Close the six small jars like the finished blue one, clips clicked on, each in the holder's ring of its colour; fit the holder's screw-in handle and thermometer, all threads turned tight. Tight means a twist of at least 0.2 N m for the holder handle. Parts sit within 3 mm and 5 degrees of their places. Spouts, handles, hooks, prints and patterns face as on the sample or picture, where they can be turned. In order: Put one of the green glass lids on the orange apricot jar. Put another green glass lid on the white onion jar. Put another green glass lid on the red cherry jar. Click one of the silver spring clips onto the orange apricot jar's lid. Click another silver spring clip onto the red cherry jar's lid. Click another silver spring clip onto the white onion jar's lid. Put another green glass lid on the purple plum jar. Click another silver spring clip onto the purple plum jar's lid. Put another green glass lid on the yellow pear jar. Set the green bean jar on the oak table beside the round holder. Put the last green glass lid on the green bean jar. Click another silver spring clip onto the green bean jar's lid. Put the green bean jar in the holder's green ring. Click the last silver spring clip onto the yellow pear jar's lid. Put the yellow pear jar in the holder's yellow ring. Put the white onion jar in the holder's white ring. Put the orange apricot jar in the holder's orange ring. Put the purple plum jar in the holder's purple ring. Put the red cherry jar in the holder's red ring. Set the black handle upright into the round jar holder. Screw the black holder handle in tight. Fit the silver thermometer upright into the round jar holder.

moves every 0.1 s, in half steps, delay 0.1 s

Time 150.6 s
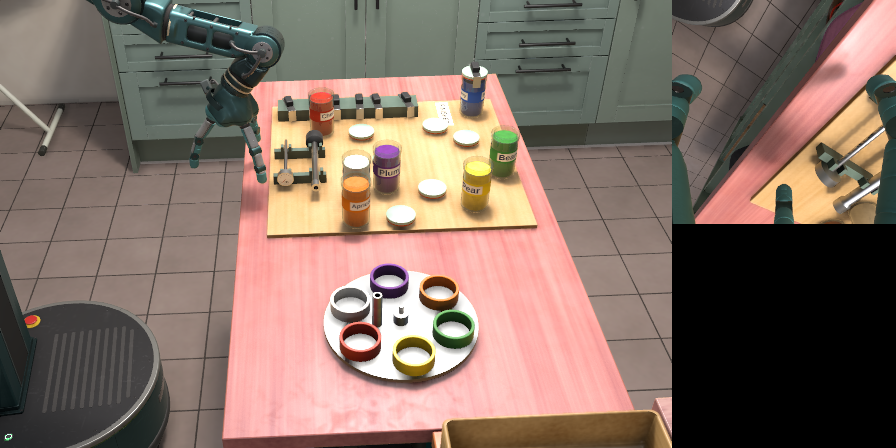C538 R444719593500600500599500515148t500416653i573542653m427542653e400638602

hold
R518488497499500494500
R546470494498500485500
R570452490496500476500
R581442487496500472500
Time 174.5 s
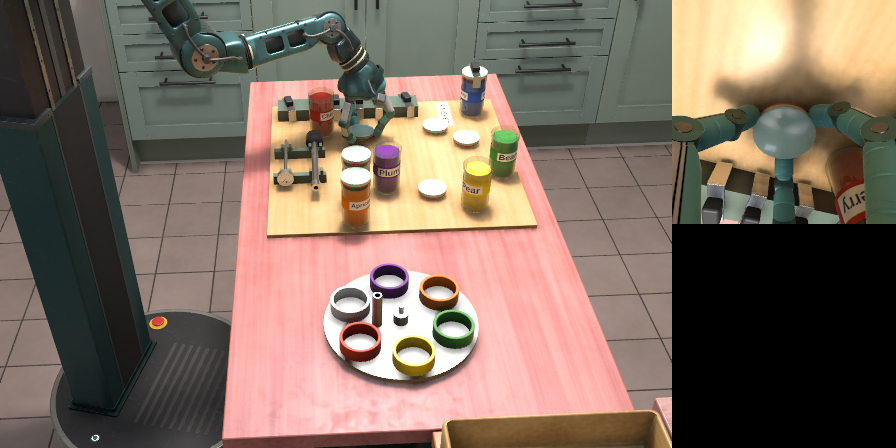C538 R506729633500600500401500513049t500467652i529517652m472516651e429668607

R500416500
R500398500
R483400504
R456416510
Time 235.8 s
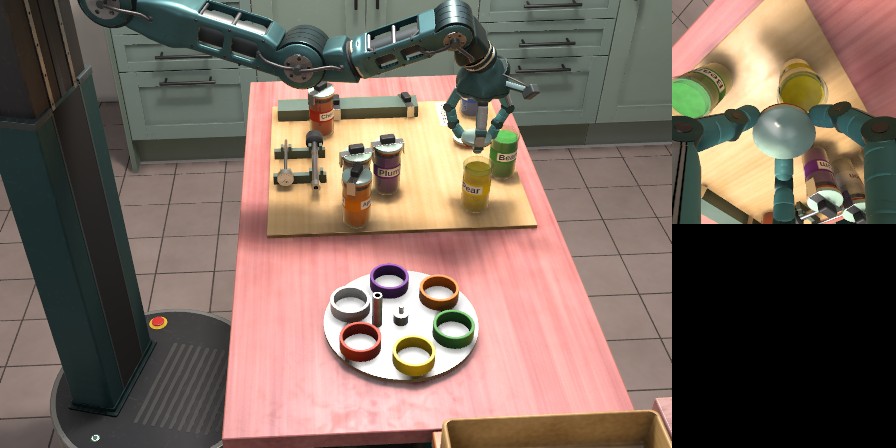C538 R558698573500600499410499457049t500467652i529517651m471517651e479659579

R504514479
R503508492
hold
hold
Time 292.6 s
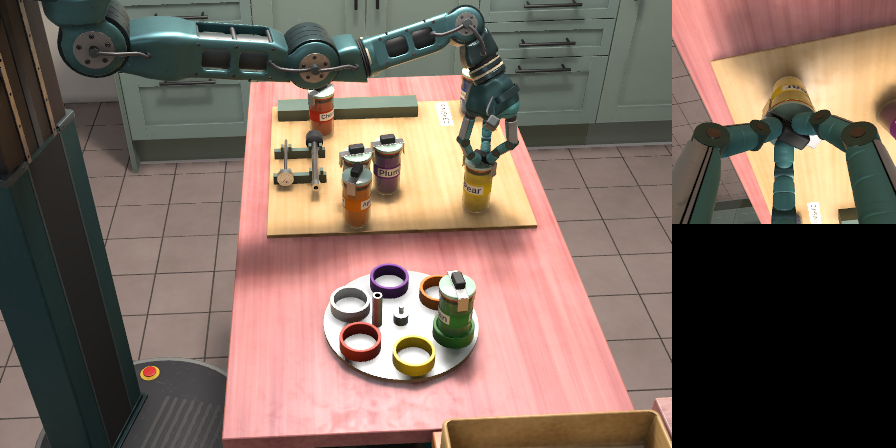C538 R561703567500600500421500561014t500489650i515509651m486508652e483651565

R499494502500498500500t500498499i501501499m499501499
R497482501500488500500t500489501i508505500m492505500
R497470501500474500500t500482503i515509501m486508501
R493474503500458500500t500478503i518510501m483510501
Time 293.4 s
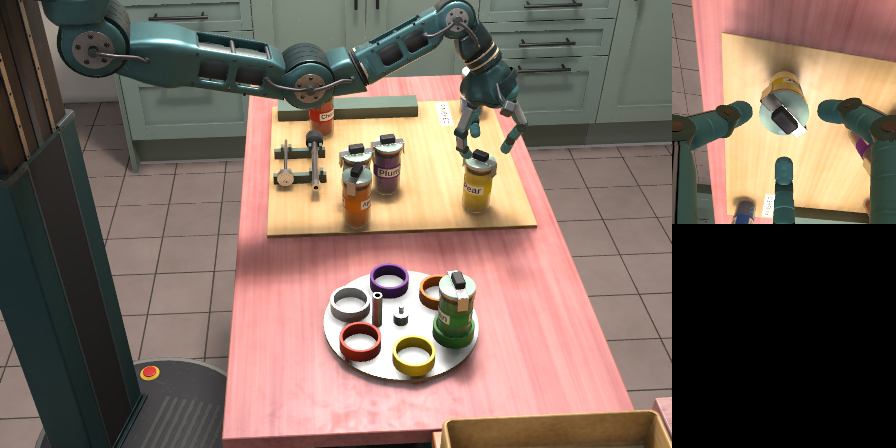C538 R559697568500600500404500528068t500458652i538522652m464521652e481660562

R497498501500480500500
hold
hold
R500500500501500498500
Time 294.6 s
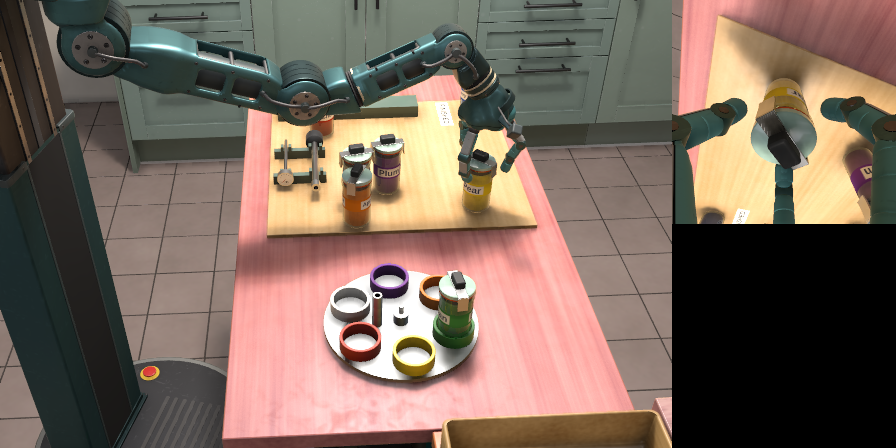C538 R559710569499600500401499513073t500455652i539522653m461522652e478667560

R500510500
R500504500
hold
hold
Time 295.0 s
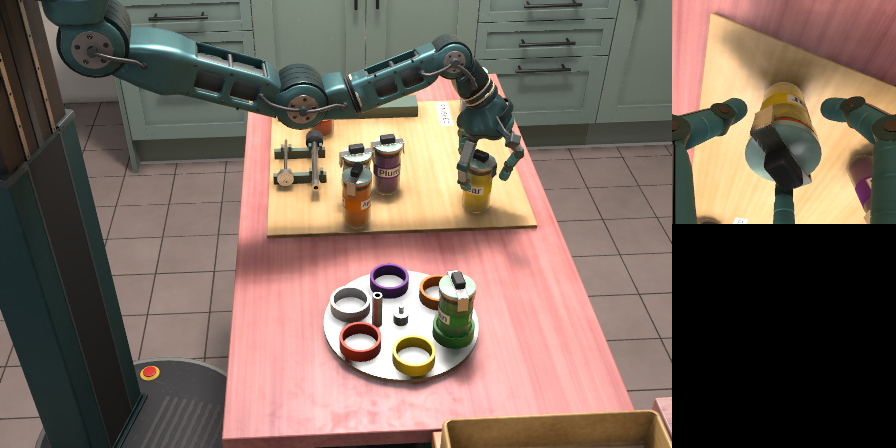C538 R559713569500600500401500513073t500455652i539522653m461522652e478668560

Rt500503500i497498499m502499500
Rt500508500i493496499m507496500
Rt500512500i490494500m510494500
Rt500512500i490494500m510494500
Rt500503500i497498500m503498500
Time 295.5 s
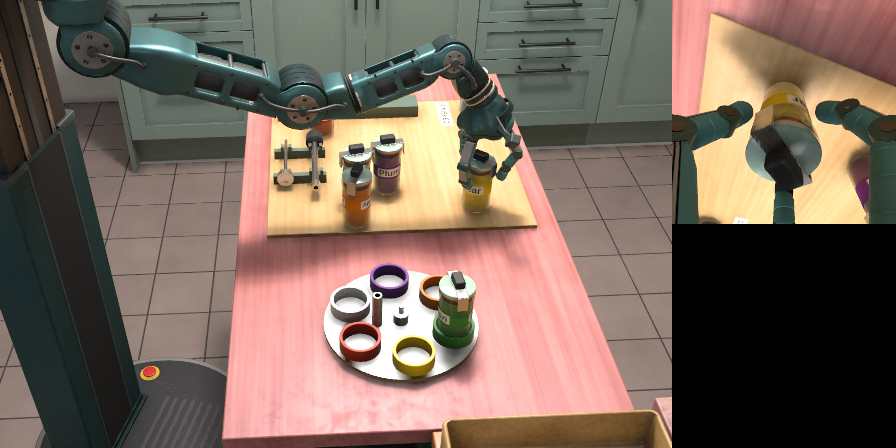C538 R559713569500600500401500513059t500463652i533519652m467519652e478668560

Rt500511496i486492495m514492495
Rt500520492i475486488m525485488
Rt500526488i468482482m532481482
R498494499t500525489
R488476497i470483483
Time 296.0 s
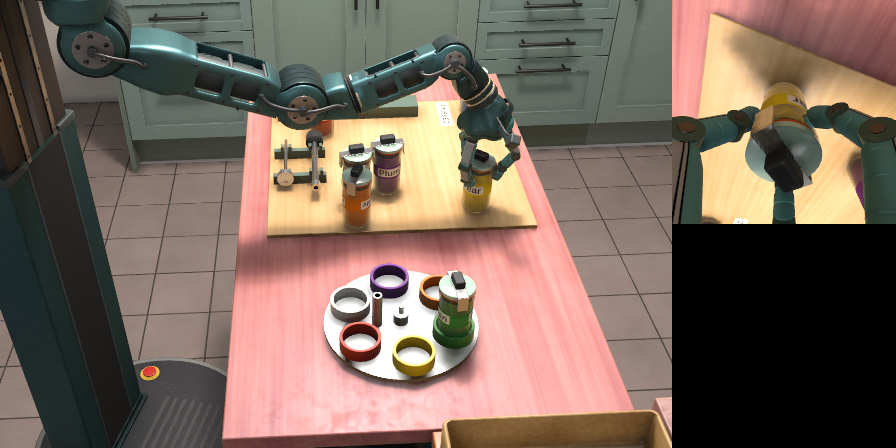C538 R559713569499600500401499513045t500470651i527515651m473516651e478668560

R473458490500504500500
R454454464500510500500
R440456434500516500500
R438464414500520500500
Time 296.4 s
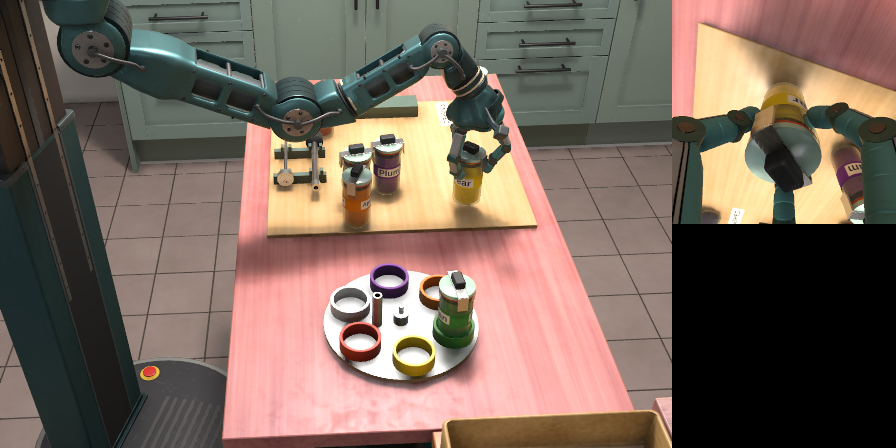C538 R552706563500600500402500518045t500470651i527515651m473516651e475673559

R443472406500522500500
R448480402499522502500
R450484398499522502500
R453486398501522503500
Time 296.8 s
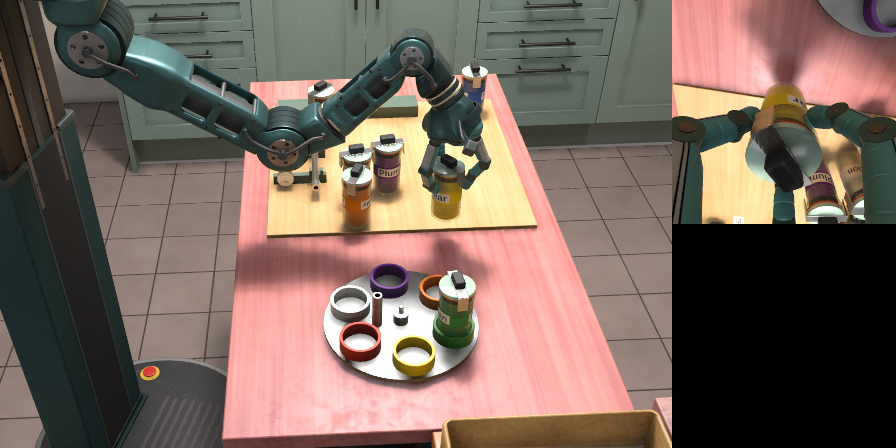C538 R540701543501600500406500533045t500470651i527515651m473516651e471682550

R456488397501522503500
R459488396499522502500
R459492396499522502500
R461494396500522500500
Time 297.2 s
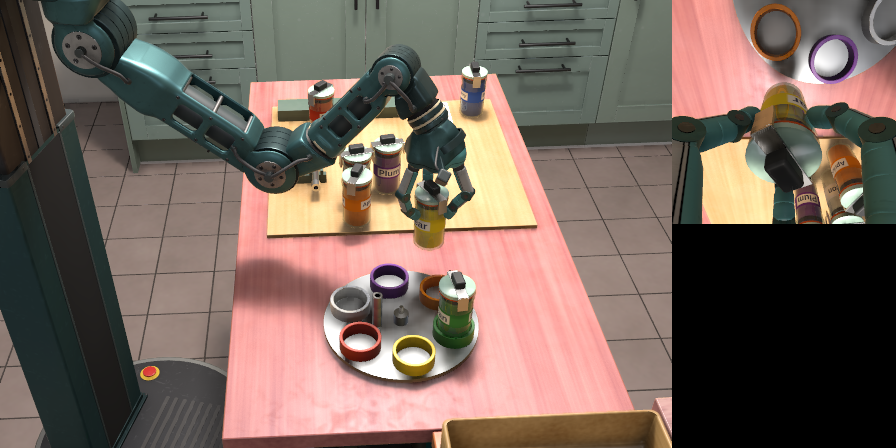C538 R531699520500600501413500548045t500470651i527515651m473516651e468685538

R464494395500522500500
R467496394499522502500
R470498394499522502500
R475502392500522500500
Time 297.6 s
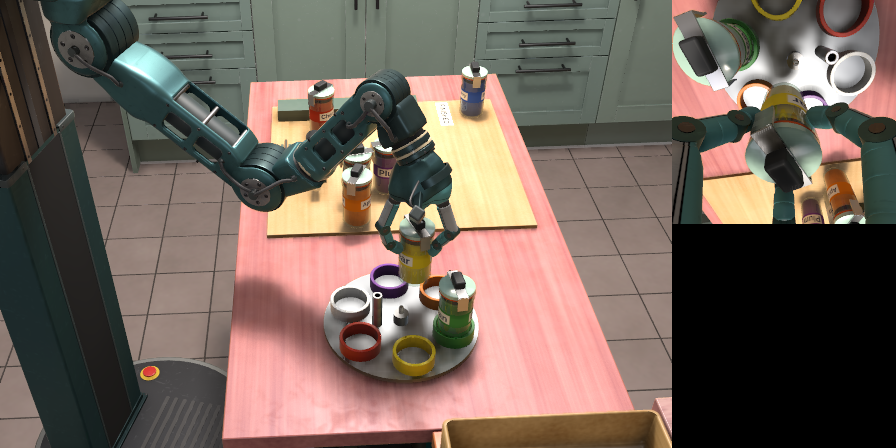C538 R524698497499600501422499562045t500470651i527515651m473516651e465685526

R480506396498520499500
R489514401498518499500
R499518415500516500500
R509518444500510500500
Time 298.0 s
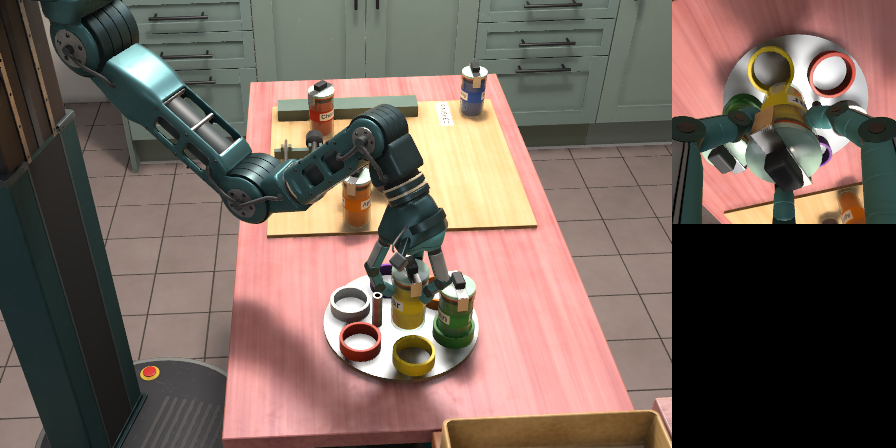C538 R520701475500600501432499573045t500470651i527515651m473516651e462683514

R514514471498504499500
R510508492498502499500
hold
hold
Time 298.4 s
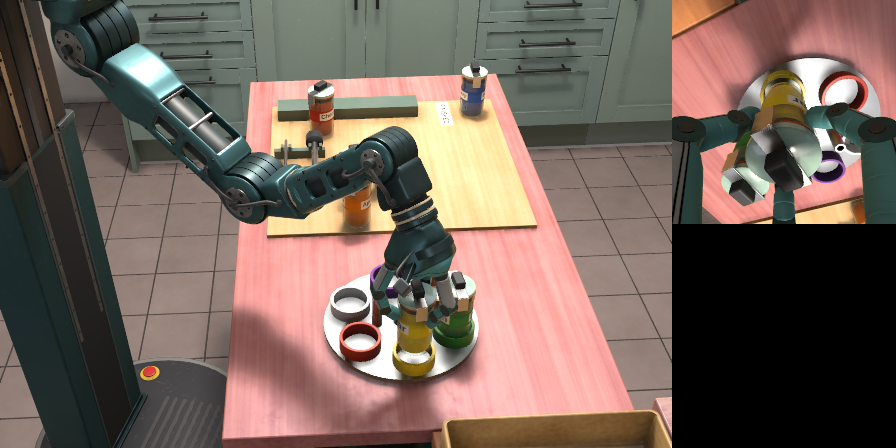C538 R522704469500600501435499576045t500470651i527515651m473516651e462680511

hold
R500520500
R500538500498500499500
R499536502
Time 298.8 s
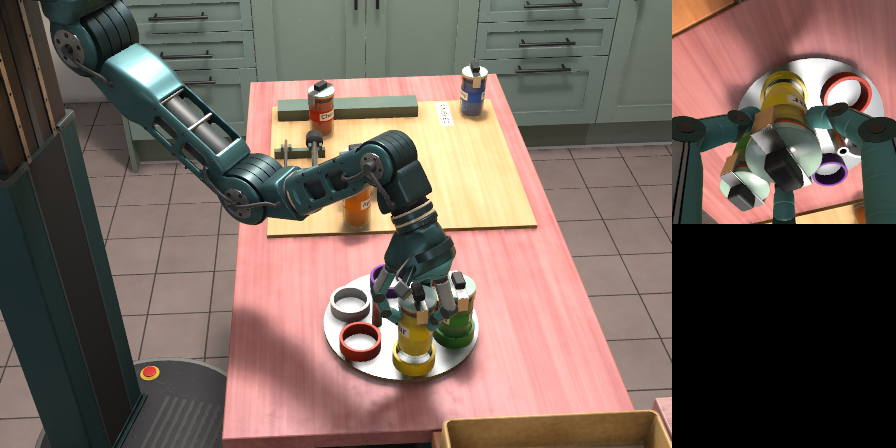C538 R522707469500600501435499576045t500470651i527515651m473516651e462681511

R499522502
R499514502
R500506500
hold
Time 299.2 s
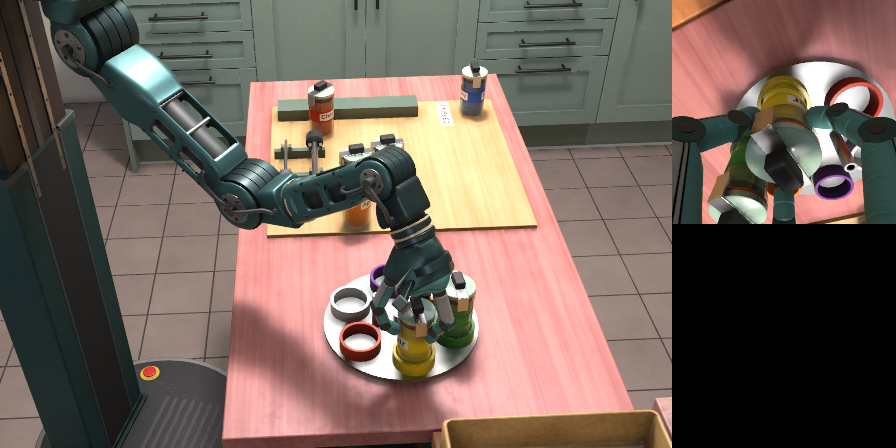C538 R522712469500600500435500576045t500470651i527515651m473516651e460684512

hold
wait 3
R497496501
hold
hold
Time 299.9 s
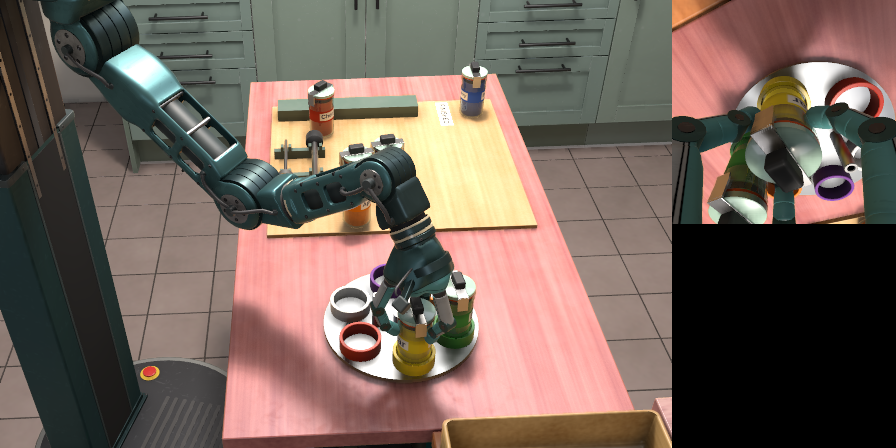C538 R522712469500600500435500576045t500470651i527515651m473516651e460684512

hold
R500500500t500513495i484491493m517490493
Rt500501500i499500500m501500500
Rt500499500i501500500m499500500
R499498502t500499500i501501500m499501500
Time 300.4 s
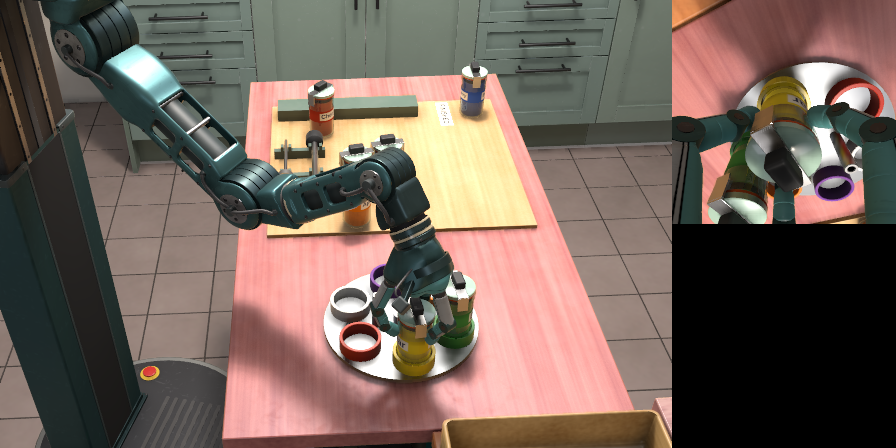C538 R522713469500600500435500576048t500468652i528516652m471517652e460684512

R499498502t500499500i501501500m499501500
R499498502t500498500i502501500m499501500
R500496500t500490500i507504500m493504500
Rt500488500i509505500m492505500
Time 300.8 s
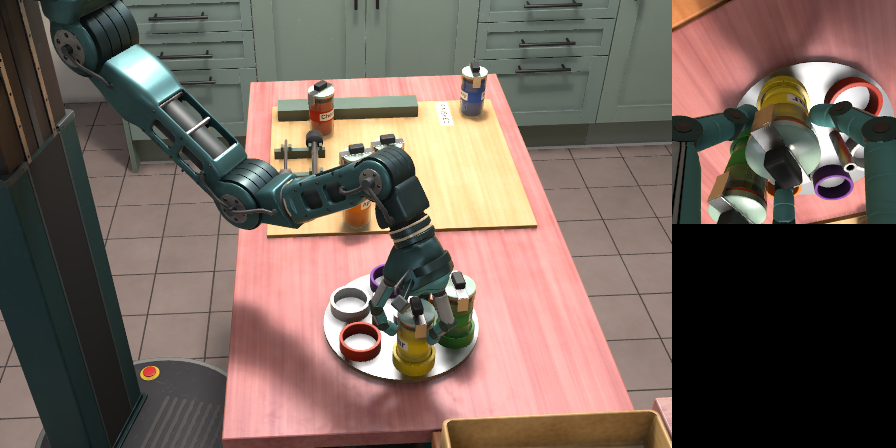C538 R522712469500600500435500576053t500466652i530517652m469518652e460684512

Rt500492500
Rm496502500
hold
hold
hold
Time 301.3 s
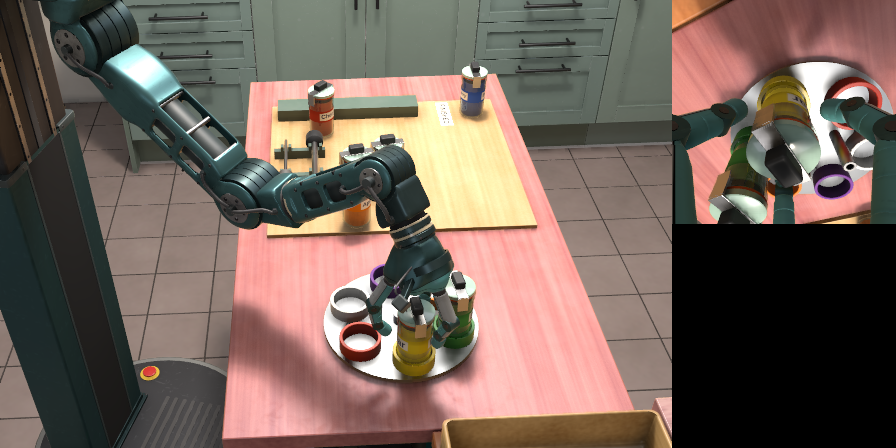C538 R522712469500600500435500576073t500455653i538522652m461522652e460684512

hold
Rt500499501
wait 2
R500498500
R500490500e500488500
R500478500e500476500
R500466500e500464500
R499456502e502458501
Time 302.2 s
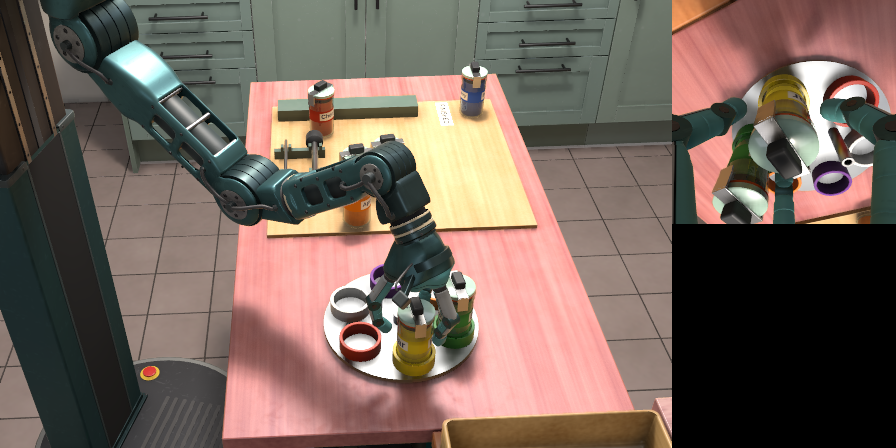C538 R522709469500600500435500576073t500455653i538522652m461522652e460681512

R500446500e503452499
R500446500e503452499
R500454500e502456501
R500460500e500458500
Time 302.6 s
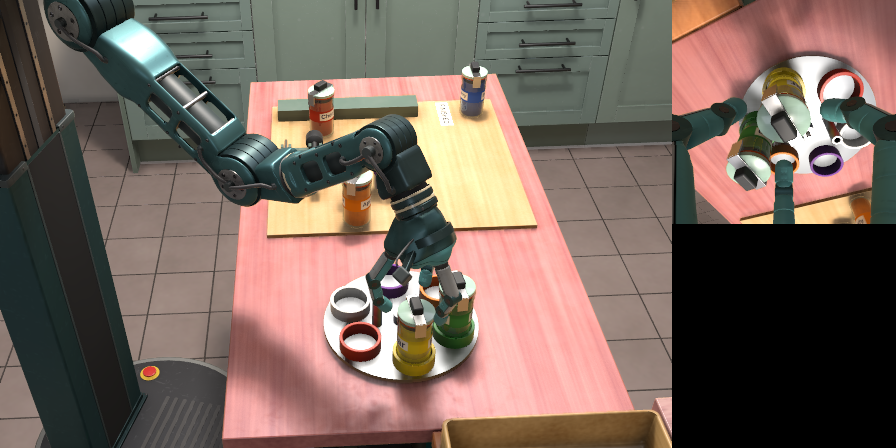C538 R522698469500600500435500576073t500455653i538522652m461522652e460671512

R500458500e502458501
R500458500e500458500
R500460500e500458500
R500456500e500456500
